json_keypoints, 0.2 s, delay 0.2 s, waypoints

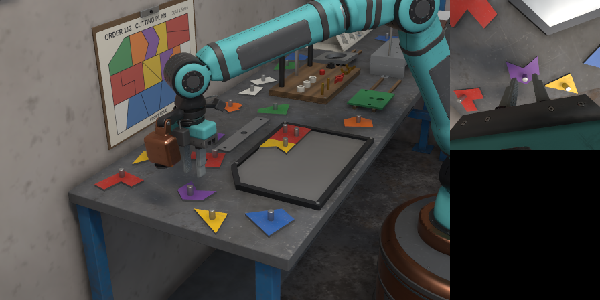R 684 545 847, -1 0 -100, -96 27 1, 30. Base. Camera 187 1612 1465, 33 -84 -44, -94 -35 -4
{"arm": {"points": [684.9, 545.3, 967.0, 707.9, 538.3, 846.8, 660.0, 551.5, 847.1]}, "base": [0.0, 0.0, 0.000]}

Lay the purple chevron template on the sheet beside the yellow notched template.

{"arm": {"points": [691.0, 557.4, 959.9, 714.4, 551.0, 839.7, 666.5, 564.2, 840.0]}}
